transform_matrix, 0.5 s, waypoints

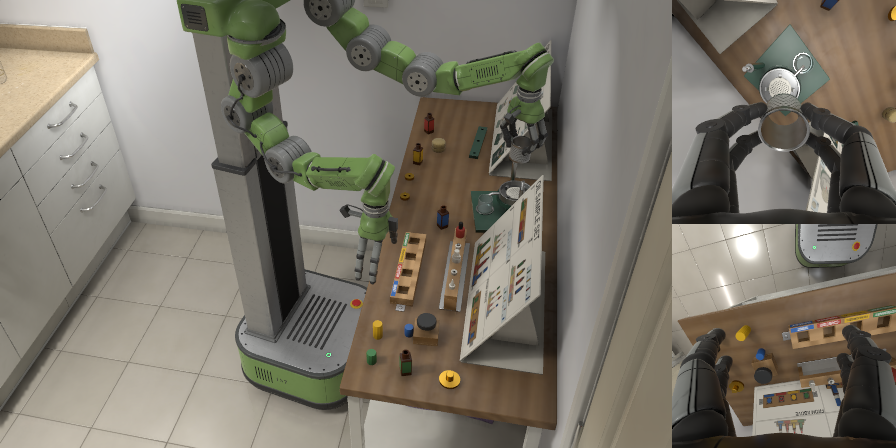R 414 -321 171, 0 0 -100, 0 100 0, 126, tips 18 -74 147, 18 74 147, -18 74 147, -18 -74 147. L 653 164 240, -1 1 -100, -91 41 1, 36, tips 19 25 146, 18 -26 146, -18 -29 147, -18 29 146. Base. Camera 875 -1453 1350, -34 67 -66, 91 40 -6
right matrix: -1.000 0.000 -0.002 0.414 0.000 1.000 0.000 -0.321 0.002 0.000 -1.000 0.171; gripper: 0.126; thumb: 0.018 -0.074 0.147; index: 0.018 0.074 0.147; middle: -0.018 0.074 0.147; ring: -0.018 -0.074 0.147
left matrix: -0.413 -0.911 -0.012 0.653 -0.911 0.413 0.005 0.164 0.000 0.013 -1.000 0.240; gripper: 0.036; thumb: 0.019 0.025 0.146; index: 0.018 -0.026 0.146; middle: -0.018 -0.029 0.147; ring: -0.018 0.029 0.146
base: 0.000 0.000 0.000

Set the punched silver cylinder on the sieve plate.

right matrix: -1.000 0.000 -0.002 0.413 0.000 1.000 0.001 -0.320 0.002 0.001 -1.000 0.172
left matrix: -0.429 -0.903 0.000 0.658 -0.903 0.429 0.006 0.155 -0.005 0.003 -1.000 0.241; gripper: 0.021; thumb: 0.019 0.015 0.143; index: 0.019 -0.011 0.142; middle: -0.017 -0.011 0.142; ring: -0.017 0.011 0.141
